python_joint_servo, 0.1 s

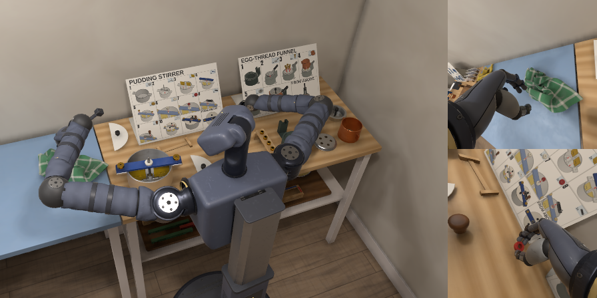R joints 95 59 -117 96 86 -31 7, 578 -277 39, 0 0 -100, 84 53 0, 18, tips 15 30 124, 24 63 125, 6 63 125, -10 41 58, -21 40 53. L joints 122 67 -120 103 67 -71 69, 570 412 202, 0 0 -100, -87 -50 0, 35, tips 15 -22 124, 24 -72 125, 6 -72 125, -10 -40 66, -21 -40 59. Torso joints 703. Base. Camera -761 517 1520, 60 -35 -72, -45 -89 6
right.servo_j([1.666, 1.030, -2.039, 1.678, 1.498, -0.539, 0.127])
right.gripper.move(0.018)
right.move_thumb(0.015, 0.030, 0.124)
right.move_index(0.024, 0.063, 0.125)
right.move_middle(0.006, 0.063, 0.125)
right.move_ring(-0.010, 0.041, 0.058)
right.move_little(-0.021, 0.040, 0.053)
left.servo_j([2.126, 1.166, -2.103, 1.789, 1.178, -1.236, 1.203])
left.gripper.move(0.035)
left.move_thumb(0.015, -0.022, 0.124)
left.move_index(0.024, -0.072, 0.125)
left.move_middle(0.006, -0.072, 0.125)
left.move_ring(-0.010, -0.040, 0.066)
left.move_little(-0.021, -0.040, 0.059)
torso.move(0.703)
base.move(0.000, 0.000, 0.000)

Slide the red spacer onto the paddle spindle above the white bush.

right.servo_j([1.724, 0.981, -2.052, 1.772, 1.403, -0.577, 0.290])
right.gripper.move(0.004)
right.move_thumb(0.016, 0.040, 0.121)
right.move_index(0.023, 0.057, 0.124)
right.move_middle(0.006, 0.058, 0.124)
right.move_ring(-0.010, 0.041, 0.057)
right.move_little(-0.021, 0.041, 0.052)
left.servo_j([2.127, 1.165, -2.103, 1.787, 1.180, -1.237, 1.202])
torso.move(0.702)
